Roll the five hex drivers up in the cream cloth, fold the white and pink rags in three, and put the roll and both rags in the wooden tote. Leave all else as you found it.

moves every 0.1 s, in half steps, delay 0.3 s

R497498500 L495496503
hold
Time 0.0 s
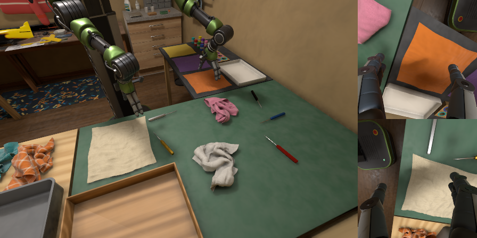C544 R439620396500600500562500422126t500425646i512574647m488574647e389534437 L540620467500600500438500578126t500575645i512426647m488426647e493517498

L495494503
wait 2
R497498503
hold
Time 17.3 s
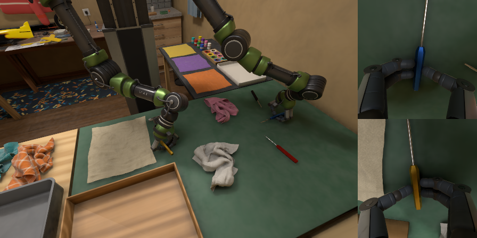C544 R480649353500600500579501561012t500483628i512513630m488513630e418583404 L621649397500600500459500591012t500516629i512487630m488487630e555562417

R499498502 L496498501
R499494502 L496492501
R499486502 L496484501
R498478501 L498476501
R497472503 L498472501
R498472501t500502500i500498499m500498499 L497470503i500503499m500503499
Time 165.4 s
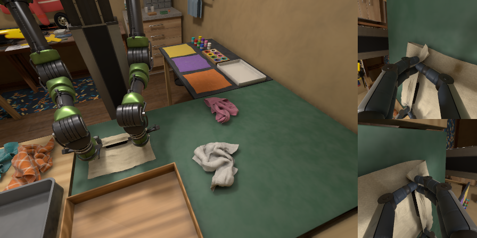C544 R405641351479574564482433572000t500492644i512503646m488504645e367579401 L450641365478574563530567432000t500505644i512495646m488495645e452579428

Rm500502500 Lt500502500i500497500
hold
Lm500501500
R499496502
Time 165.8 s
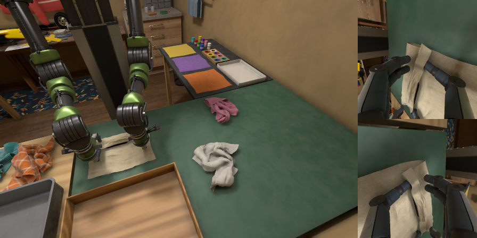C544 R405641351479574563482433572030t500476646i512523646m488523646e367579401 L451641365478574563530567432031t500525645i512477646m488477646e452579428

L500496500
R500496500
R501494496498500499500 L501492496498500499500
R503488491494500498500 L503488492494500498500
R506484483491500497500 L506484483491500497500
R508480477489500496500 L508480477489500496500
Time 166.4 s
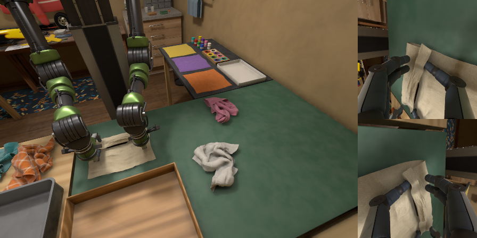C544 R405641351479574563482433572030t500476646i512524647m488523646e367579401 L451641365478574563530567432031t500524645i512477646m488477647e452579428

R509478474489500496500 L509478474489500496500
R510474472486500497500 L510476472487500495500
R510474472482502496500 L510474472484498492500
R511476470479504495500 L510476472478498490500
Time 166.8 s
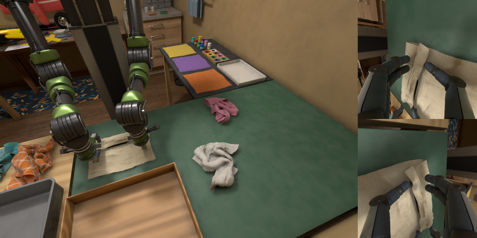C544 R406639348480577560481436575030t500476646i512524647m488523646e367579400 L451639363479577560531564429031t500524645i512477646m488477647e452579428

R511478470473506493500 L509476469472496488500
R509478467467506491500 L509478469469494487500
R509478467463508491500 L509478469467492486500
R511476468463508491500 L508478471465490484500
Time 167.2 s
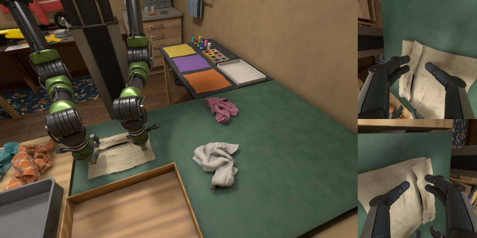C544 R408635343482583553481444581030t500476646i512524647m488523646e367579400 L453635357482583553534556424031t500524645i512477646m488477647e452578428

R511478468463508491500 L509478469465492484500
R512478466463508491500 L511480470465492484500
R511484468463508491500 L511484470467492486500
R511490468465506490500 L509490469467494486500
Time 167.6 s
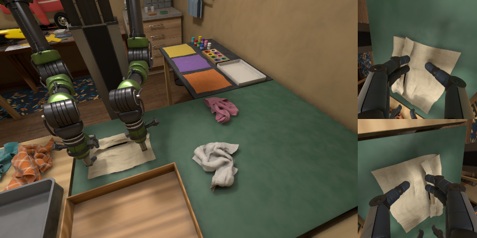C544 R410632337488592537482461590030t500476646i512524647m488523646e365581404 L455632352487592537541539417031t500524645i512477646m488477647e451581432

R510500472467504491500 L507498468468496489500
R509506474469502491500 L507506468470498489500
R508510477475500491500 L507508473475500491500
R506508483481500493500 L505508479479500493500
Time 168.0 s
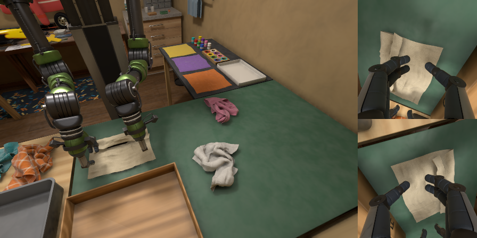C544 R412629331494598518485482597030t500476646i512524647m488523646e363583408 L457629346494598518547519414031t500524645i512477646m488477647e450582437

R504504489487500495500
R501502496 L501502496
hold
hold
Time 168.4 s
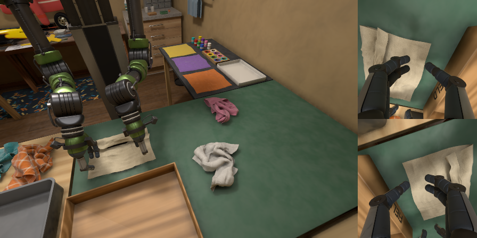C544 R414630326499600503485497599030t500476646i512524647m488523646e361584412 L458630341499600503548503412031t500524645i512477646m488477647e449584440

hold
R500510500500498500500t500502499i500499499 L500510500500502500500t500499500m500502499
R501522496500496500500t500509497i500493498m500495499 L503522499500504500500t500493498i500505499m500507498
R501540492500494500500t500504500i500496500m500497500 L504540495500506500500t500497500i500503500m500504500
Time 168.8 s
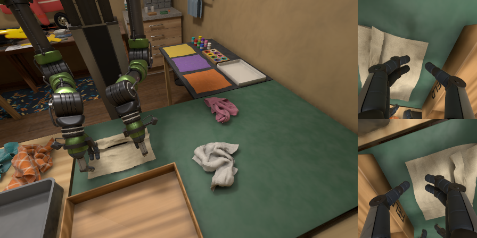C544 R414631325500600500485500599030t500476646i512524647m488523646e360584413 L458631340500600500548500412031t500524645i512477646m488477647e449584441

R501550490500494500500t500506498i500496499m500495499 L505550493500506500500t500494498i500505499m500505499
R501554490500494500500t500513495i500489497m500488497 L505554493500506500500t500486495i500511497m500511497
R503548492500494500500t500502500i500498500m500498500 L504548495498506499500t500499500i500501500m500501500
R501536496t500506499i500494499m500495499 L503536497t500494499i500505499m500505499
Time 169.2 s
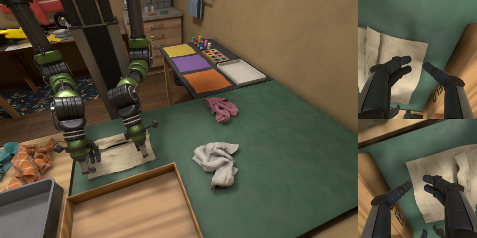C544 R414635325500600500483500599021t500481645i512519646m488520646e361584412 L459635339500600500546500411023t500520645i512480646m488481646e450584441

R500526500t500491504i500505502m500505502 L502526501t500508503i500495502m500494502
R499516502 L499518502
R499510502 L499512502500500500500
R499506502i500503501 Lt500503501
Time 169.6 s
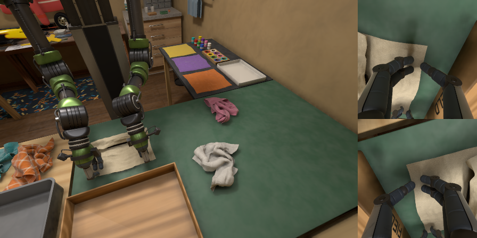C544 R415643323500600500480500598009t500488643i512514645m488514645e361584411 L459643338500600500544500410011t500514643i512485645m488487645e450584441

Lt500501501
Rm500501500
Lm500499500
hold
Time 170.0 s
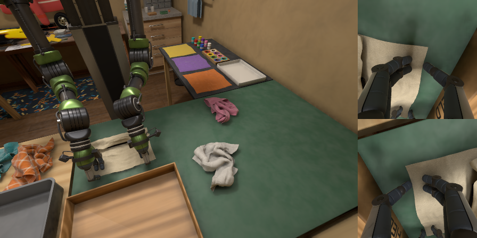C544 R415645323500600500480500598020t500481646i512518646m488518646e361584411 L460645338500600500543500410022t500520645i512481646m488482646e450584440

hold
Rt500505500i500496500m500496500 Lt500495500i500504500m500504500
hold
Rt500505500i500495500m500496500 Lt500495500i500504500m500504500
Rt500505500i500495500m500496500 Lt500495500i500504500m500504500
Rt500505500i500495500m500496500 Lt500495500i500504500m500504500
Rt500506500i500495500m500496500 Lt500494500i500504500m500504500
Rt500506500i500495500m500495500 Lt500494500i500504500m500505500
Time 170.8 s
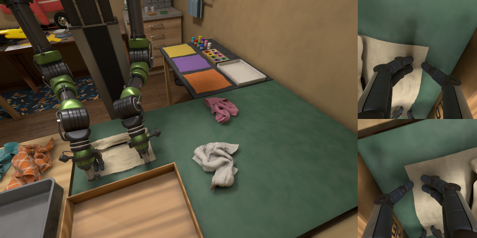C544 R415645323500600500480500598014t500484646i512515646m488515646e361584411 L460645338500600500543500410015t500516646i512484646m488485646e450584440

Rt500506500i500495500m500495500 Lt500494500i500504500m500504500
Rt500506500i500495500m500495500 Lt500494499i500505500m500505500
Rt500506499i500494499m500495500 Lt500494499i500505500m500505500
Rt500507499i500494499m500495500 Lt500494500i500505500m500505500
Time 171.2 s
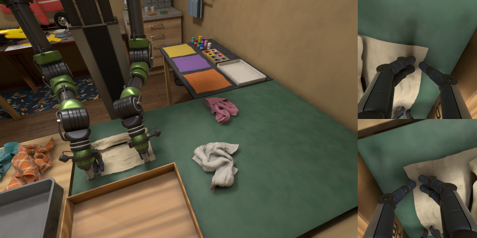C544 R415645323500600500480500598004t500489646i512510647m488511646e361584411 L460645338500600500543500410005t500511646i512489646m488489646e450584440

Ri500494499m500495500 Li500505500m500505500
Rm500494500 Li500505500m500505500
Rt500505497i500496498m500496498 Lt500498499i500504499m500504499
Rt500509496i500493497m500494497 Lt500494497i500505498m500505498
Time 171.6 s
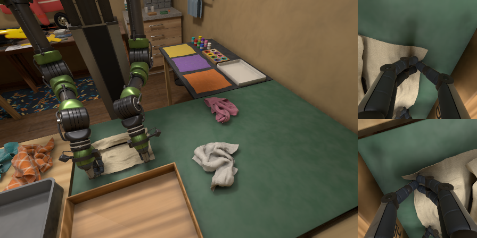C544 R415645323500600500480500598000t500495646i512506647m488506647e361584411 L459645338500600500543500410000t500505646i512493647m488494647e450584440

Rt500511495i500491496m500493496 Lt500490496i500507497m500507497
Lt500489495i500508496m500508496
hold
hold
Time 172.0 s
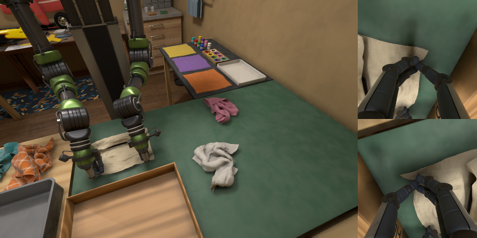C544 R415645323500600500480500598000t500496646i512505647m488504647e361584411 L459645338500600500543500410000t500504646i512495647m488495647e450584440

Lm500507497
R497500501t500516492i500486494m500488495 Lt500485491i500513494m500512494
R497498501t500524485i500480489m500482490 L499496502t500477485i500519490m500518490
R497492503t500527482i500477487m500479488 L501490504t500474482i500522488m500521488
R498486506 L501484504
R498480506i500480489 L499478504t500477485
R498478506t500522485 L499476504
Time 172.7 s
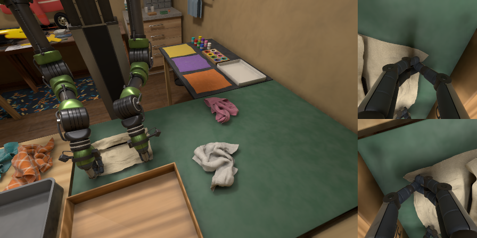C544 R415644323500600500480500598000t500499644i512503646m488502646e361584411 L459645338500600500544500410000t500500644i512497646m488497646e450584440

R498478506 L498478506
R498482506 L498482506
R499486504 L499488504
hold
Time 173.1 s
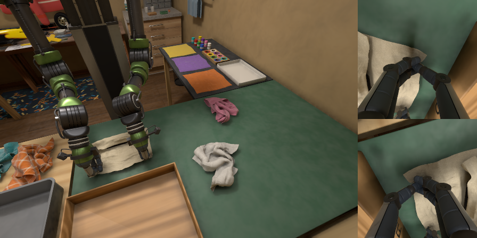C544 R414642324500600500480500598000t500501643i512501645m488501645e361584412 L459642339500600500544500410000t500498643i512498646m488498646e450584441

hold
hold
R498492506 L498490506t500479486
R496484511498500499500 L496482511498500499500
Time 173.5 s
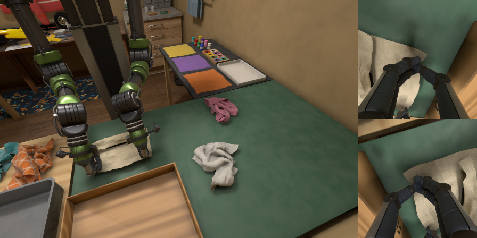C544 R414640324500600500480500598000t500501643i512501645m488501645e360584412 L459640339500600500543500410000t500497643i512498646m488498646e450584442

R493472519496498499500 L493470519496502499500
R491462525494498498500 L491464526494502498500
R492454529494498498500 L490456528494502498500
R489454530494498498500 L489454530494502498500
R489456532492498497500 L489456532494502498500
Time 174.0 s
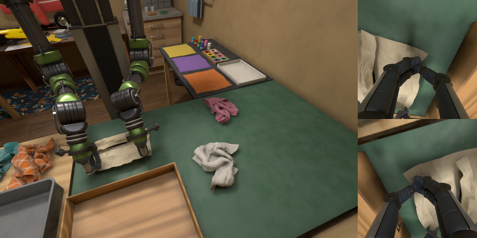C544 R414638325500600499480501598000t500501643i512501645m488501645e359585413 L459638340500600499543499410000t500497643i512498646m488498646e450584443

R487458536492498497500 L487458536492502497500
R488460540491500497500 L486462540491502497500
R487462544489500496500 L485462543489500496500
R484466545487500495500 L486464546487500495500
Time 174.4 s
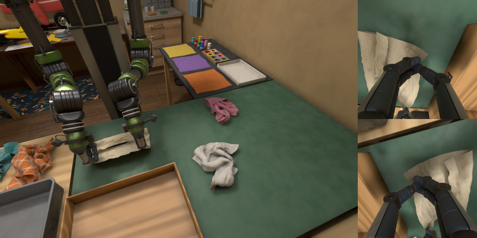C544 R412631330502600496478505598000t500501643i512501645m488501645e356586418 L457631345501600496542496409000t500497643i512498646m488498646e449586449

R483466547487500495500 L485466548487500495500
R483470547487500495500 L485472548487500495500
R483476549487500495500 L483476549487500495500
R482484551485500495500 L482484551485500495500
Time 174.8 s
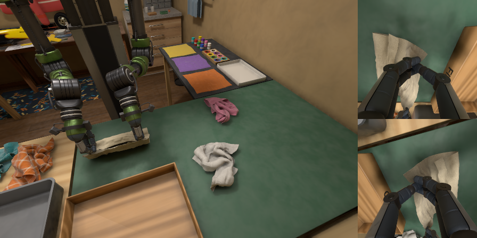C544 R410624336504599489478511597000t500501643i512501645m488501645e351588426 L455624351503599490542489410000t500497643i512498646m488498646e449587458

R482490553485500495500 L482490553485500495500
R481494555485500495500 L481494555485500495500
R483496555485500495500 L481496555485500495500
R483500554485500495500 L482500553485500495500
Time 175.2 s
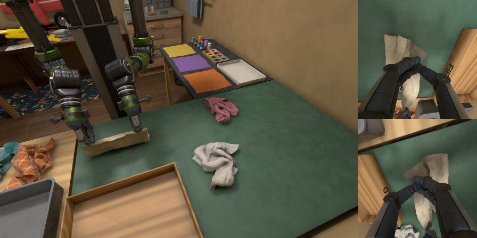C544 R408620344506598482479519596000t500501643i512501645m488501645e344588434 L453620359506598482541481411000t500497643i512498646m488498646e449588468

R484506552485500495500 L484504552485500495500
R483512547487500495500 L485512548487500495500
R485518543487500495500 L487516544487500495500
R485520542487500495500 L485520542487500495500
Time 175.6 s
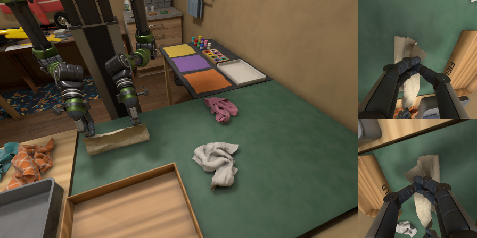C544 R405619352509596473480528594000t500501643i512501645m488501645e335587443 L450620367509596473540472413000t500497643i512498646m488498646e451587481

R486520540487500495500 L486522540487500495500
R487518536489500496500 L488518534489500496500
R490514528491500497500 L490516528490500499500
R496510518
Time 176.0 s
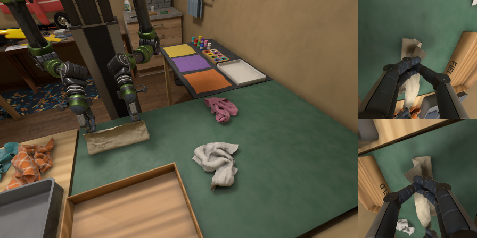C544 R402622359512593466481536591000t500501643i512501645m488501645e326585449 L447622374512593466540464416000t500497643i512498646m488498646e455585491

hold
hold
hold
hold
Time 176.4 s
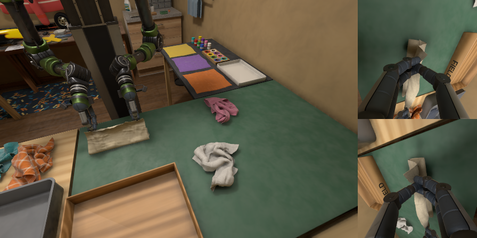C544 R401624364514591460481542589000t500501643i512501645m488501645e319583452 L446625379513591460539458418000t500497643i512498646m488498646e459584497

hold
R496504505 L498504506499500497500
R494510511498500499500 L496510511
R492520518496500499500 L495520520496500499500
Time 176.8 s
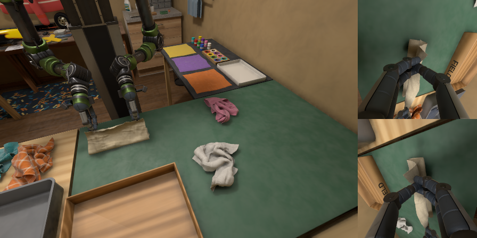C544 R401625364514591460481542589000t500501643i512501645m488501645e319583452 L446625379513591460539458418000t500497643i512498646m488498646e459583498

R490526524494500498500 L494526523494500498500
R491530526494500498500 L492530529
R490532528494500498500 L492532529494500498500
R490532524494500498500 L493532525494500498500
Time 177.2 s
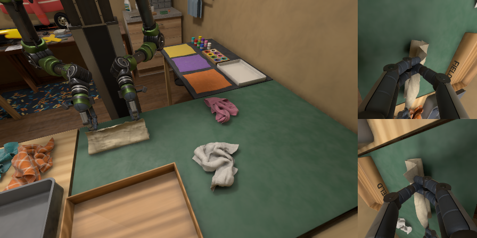C544 R400627366514590459482543588000t500501643i512501645m488501645e318582452 L445627381514590459539457419000t500497643i512498646m488498646e460583498

R491534520 L497534522
R493534514496498499500 L497534516496500499500
R494534511496498499500 L497534514496500499500
R495534509496500499500 L499536510496500499500
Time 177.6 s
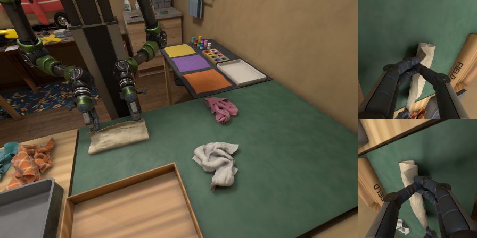C544 R398632370515589456482546587000t500501643i512501645m488501645e313581452 L444632385515589456538454420000t500497643i512498646m488498646e464581502

R495534509496500499500 L499534510496500499500
R495530507496500499500 L499530508496500499500
R496524505 L500522506
L501514504
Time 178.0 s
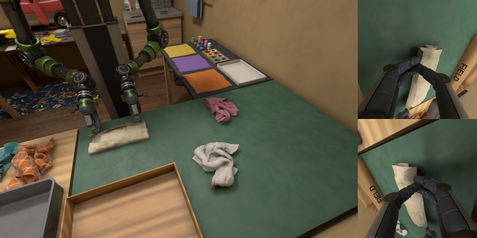C544 R397638372516587454482548586000t500501643i512501645m488501645e311580452 L444638387516587454538452421000t500497643i512498646m488498646e466581502

hold
hold
hold
R500500500 L500500500
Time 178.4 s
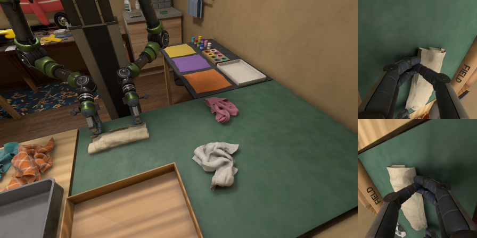C544 R397641372516587453482549585000t500501643i512501645m488501645e310580451 L444641388516587453538450422000t500497643i512498646m488498646e466581502

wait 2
R499500502 L499500502502500501500
R498502506502500501500 L498502506
R497504508506500502500 L497502508506500502500
R496504511508500503500 L496504511508500503500
R496504511509500503500 L496504511509500503500
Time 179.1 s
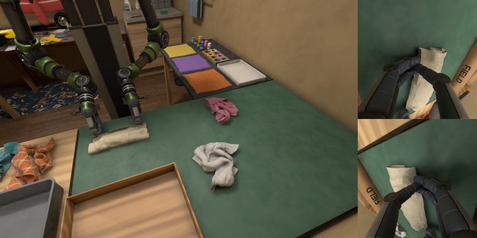C544 R397642372516587453482549585000t500501643i512501645m488501645e310580451 L444642388516587453538451421000t500497643i512498646m488498646e466581502

R496504511509500503500 L495506513509500503500
R497504509508500503500 L498504512508500503500
R497504508506500502500 L499502510506500502500
R498502506 L500502506504500501500
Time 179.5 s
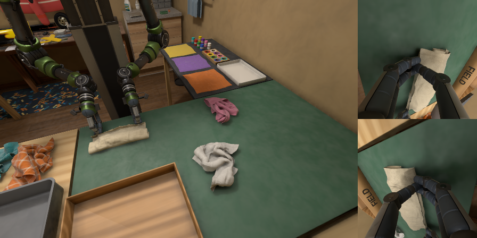C544 R396642374515589457482545587000t500501643i512501645m488501645e310580451 L443642390515589457538455420000t500498643i512498646m488498646e466581502

hold
L499500502
hold
hold
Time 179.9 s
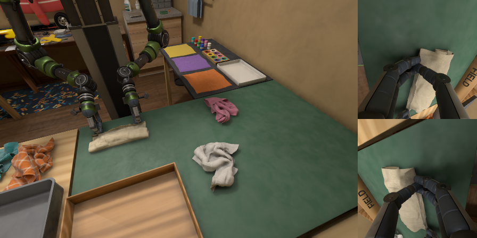C544 R396643375514590460481542589000t500501643i512501645m488501645e310580451 L443643391514591460539458418000t500498643i512498646m488498646e467580503

hold
hold
hold
hold
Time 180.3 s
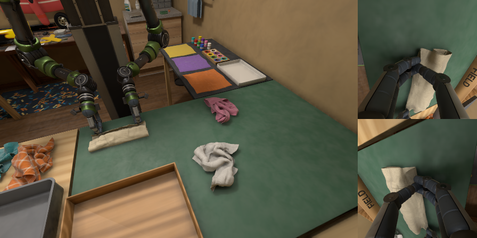C544 R396643375514590460481542589000t500501643i512501645m488501645e310580451 L443643391514591460539458418000t500497643i512498646m488498646e467580503

Rt500521486i500482490m500482490 Lt500480486i500518490
Rt500510492i500491494m500491494 Lt500490493i500509494m500509494
Rt500492500i500507500m500507500 Lt500509500i500493499m500494499
Rt500482502i500515501m500515501 Lt500520502i500485501m500485501
Rt500481503i500517502m500516502 Li500484501m500484501
Lt500516503m500487502
hold
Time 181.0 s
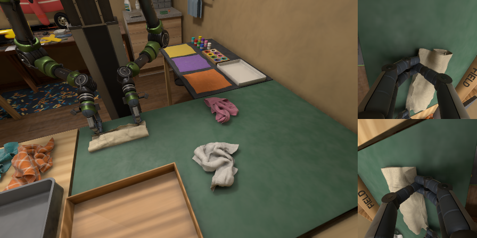C544 R396643375514590460481542589000t500498642i512504645m488504645e310580451 L443643391514591460539458418000t500501642i512496645m488496645e467580503

Ri500502500m500503500
hold
hold
L500498500
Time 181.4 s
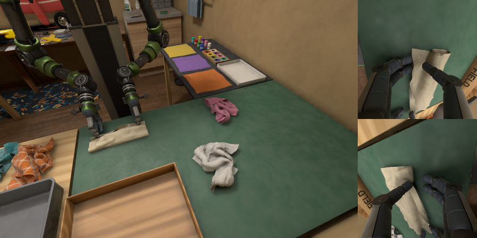C544 R396643375514590460481542589021t500481646i512519647m488518647e310580451 L443643391514591460539458418021t500519645i512481646m488481647e467580503

R499498502
hold
L499498502
R499498502
R498496506502500501500 L498496506
R495494509 L497494509502500501500
R493492514504500501500 L497494516504500501500
R492492518506500502500 L495492520506500502500
R491492520506500502500 L495492521506500502500
